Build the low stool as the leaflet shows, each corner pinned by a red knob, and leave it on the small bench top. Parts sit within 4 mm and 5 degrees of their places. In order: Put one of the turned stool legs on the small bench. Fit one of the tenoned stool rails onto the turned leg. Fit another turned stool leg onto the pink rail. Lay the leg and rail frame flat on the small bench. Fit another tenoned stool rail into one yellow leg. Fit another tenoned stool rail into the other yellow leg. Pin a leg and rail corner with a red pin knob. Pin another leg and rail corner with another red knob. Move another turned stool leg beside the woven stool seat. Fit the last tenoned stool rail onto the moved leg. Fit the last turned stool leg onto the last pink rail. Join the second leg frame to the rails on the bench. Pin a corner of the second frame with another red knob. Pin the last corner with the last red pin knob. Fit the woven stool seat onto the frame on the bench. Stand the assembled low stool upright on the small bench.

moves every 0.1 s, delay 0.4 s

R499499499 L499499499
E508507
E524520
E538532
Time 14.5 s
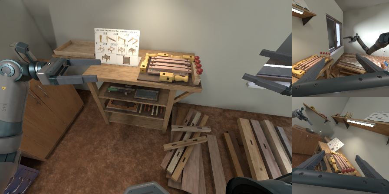C547 R607561356432507573566462565128e641619252 L455563351598510519520489403128e370614279 E491547

E537531
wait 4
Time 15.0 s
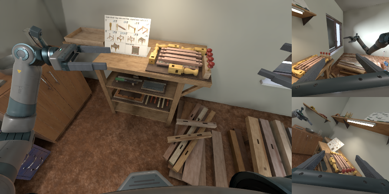C554 R623559342443507582575463555128e643617233 L472561358599510505506489401128e378612298 E499553

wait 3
R499497498 L499498498
R499493498e500495501 L499494498e501495500
R499488498e500489501 L499488498e501489500
R499481499e500482500 L499481499e501482500
R499475499e501476500 L499476499e501477501
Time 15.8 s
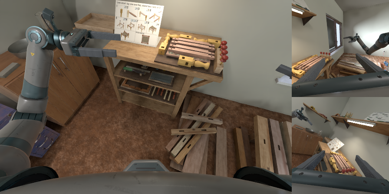C555 R626558339445507583576463553128e643617230 L474561359599510502503489401128e380612301 E500554

R499469499e503471501 L499470499e500472503
R499467499e504470502 L499467499e500470503
R499468499e502471502 L499469499e500471502
R499471499e501472501 L499471499e501473501
R499472498e500473501 L499473498e501473500
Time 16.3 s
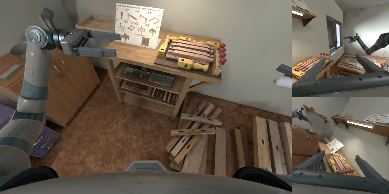C555 R626558339445507583576463553128e643616230 L474560359599510502503489401128e380612302 E500554

R499472498e500473500 L499472498e501473500
R499471498e500472501 L499472498e501473500
R499471499e501472501 L499471499e501472501
R499472499e500473501 L499473499e501473500
R499471499e501472501 L499471499e500472501
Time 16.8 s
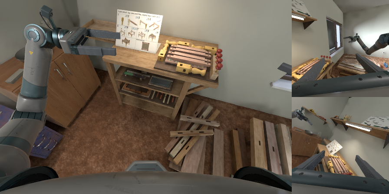C555 R626557339445507583576463553128e644616231 L474559359599510502503489401128e379611302 E500554

R499473499e500473500 L499473499e501473500
R499471499e500472500 L499472499e501473501
R499471498e500472501 L499472498e501473501
R499472498e500473501 L499472498e501473500
R499472498e500473501 L499473498e500473500
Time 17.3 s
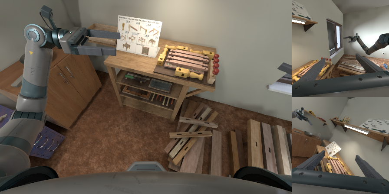C555 R626556339445507583576463553128e644616231 L474559359599510502503489401128e379611302 E500554

R499472499e500473501 L499473499e500473500
R499473499e500473500 L499473499e501474500
R499476499e498475499 L499476499e501475499
R499482499e497480499 L499481499e502480498
R499488498e498487500 Le501487498
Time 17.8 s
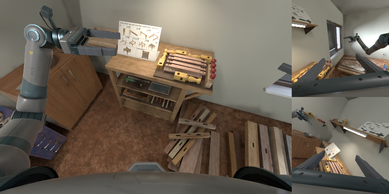C555 R626557339445507583576463553128e643616231 L474560359599510502503489401128e379611302 E500554

hold
hold
R499498499
hold
L499498498
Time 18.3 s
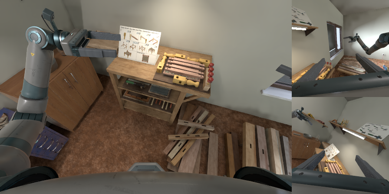C555 R626558339445507583576462553128e643617230 L475561359599510502503489401128e380612301 E500554

hold
R498497500501500501460 L498497498500500498460
R496493508503498506460 L496494499497498493460
R493488519505496512460 L493491501494497486460
R490481534508493521475 L489486502490495478460
R489476546510491528500 L485482504487494470469
R490474554510491534500 L482480505484493465500
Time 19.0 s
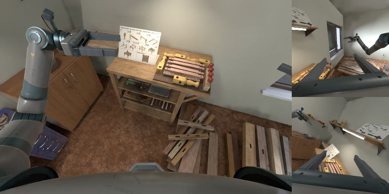C555 R625558340445505583576463553089e642618231 L474561359600508503504488401088e380613301 E500554

R493476559508492537500 L478480508483492463500
R497481562504495539500 L474482509482492462500
R500488564500498540500 L471484511482492462500
R503498564495501540500 L468486514481492462500
R504509565490503539500 L465490517480491462500e555535469
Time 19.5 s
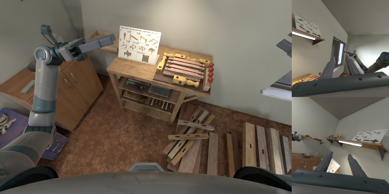C555 R622549359440472575579488559064e635625251 L469554361594469514503468405044e389629288 E500554

R503521564486506537500 L463495521479490463500e553530471
R502529560484507534500 L463499523480490466500
R500529545485507526500 L470502519484491474500
R499525530488506518500 L477503515488493482500
R498520519491505511500e520488490 L483503511491495488500
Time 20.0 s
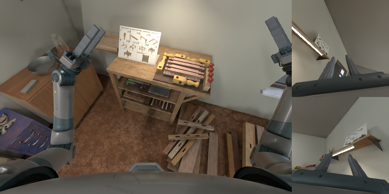C555 R623550386463450578573537558064e621632269 L456549368563433538490444418044e409646274 E500554

R496517515492504509500 L486503509492496490500
R494514514493503508500e546463487 L487504509493496491500
R494515514493502508500e557446487 L487504509493496491500
R495518514493503508500 L487504510492496491500
R495529519489504510500 L483508514488495489500
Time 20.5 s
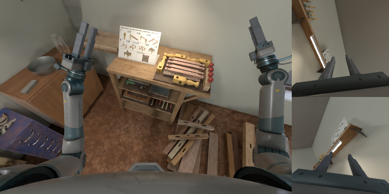C555 R623560401483456588563564544064e626628266 L446550375539428557481433428044e416650268 E500554

R494542524484507511500 L478513519485493486500
R490550526482508512500 L473518524482492484500
R484560527478509513500 L469525530477490482500e451482507
R479571528474510513500 L466534535471489480500
R474579525470510512500 L468546538466489481500
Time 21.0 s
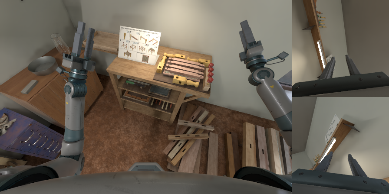C555 R620572410494468595554579530064e646606265 L439554382522433571474426439044e412649266 E500554

R471584521468510511500 L471554537463490482500
R469586515466511509500 L477560532460493484500
R468586509465511508500 L483563527459495485500
R469584502463511506500 L490566519458498487500
R472581495461511505500 L496567511458501488500
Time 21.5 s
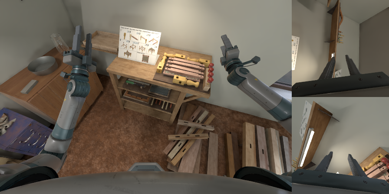C555 R613599421510501599541591495064e646599278 L428568395498462593460415464044e394640272 E500554

R478573487460511504500 L503568500458504489500
R484565480460511503500 L509567490459507489500
R492555472460512502500 L515565476460511488500e478475514
R499546467461512502500 L520561464462515486500e473476505
R507535462461512502500 L523554448465519484500e469480490
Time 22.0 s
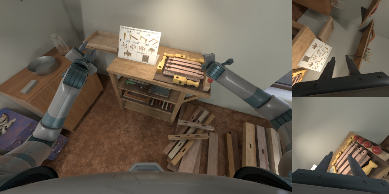C555 R601634422524551583528578444064e634600296 L424595404493521598444418514044e385629283 E500554

R513526458461513502500 L525549435469523482500e469487475
R517517457464513501500 L525540423474526479500e466492458
R518511458467512501500 L525531416479529476500e465494445
R516506466475509500500 L523521410484530473500e467495435
R512502476482507500500 L521512408488531472500e472496431
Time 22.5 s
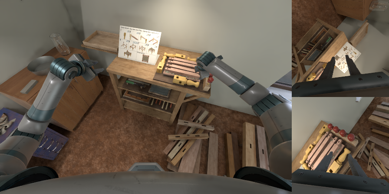C555 R603654407533589532511530405064e623597310 L433623385525568569442454567044e374621282 E500554

L517505407491531471500e480498433
L514501408493531471500e490502439
R501500497 L510498414495530472500e498506449
L508495421496527474500e505509460
L505495438497522479500
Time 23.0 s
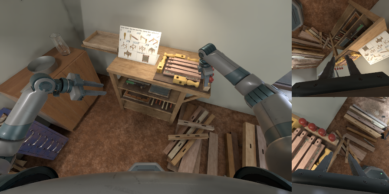C555 R608657397534594501500501400064e618593317 L442631352569563536464487592044e361619256 E500554

L504496456498515485500
L502498476499509492500
L501499489
hold
hold
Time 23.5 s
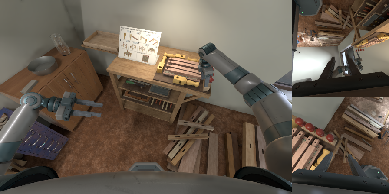C555 R608657397534594500500500400064e617593317 L444630322593537503497499600044e361622239 E500554

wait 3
R501498498 L501499498
hold
R501498498
hold
hold
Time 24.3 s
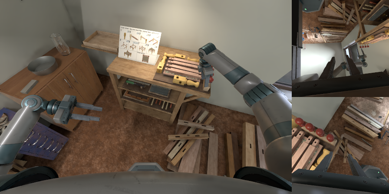C555 R608657396534594500500500400064e617593317 L445630319594535499501500600044e362622238 E500554

B500502498
B501511491
B504524481
L497500499 B506537471
L494501500500500499500 B507547462
B509554456
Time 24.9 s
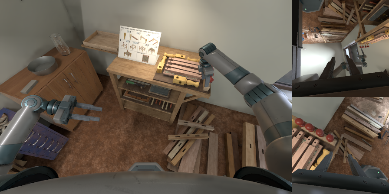C555 R608657396534594500500500400064e616593317 L444630319594535499501500600044e360622239 E500554

B510559452
B510561451
B510559451
B510554455
B508548461
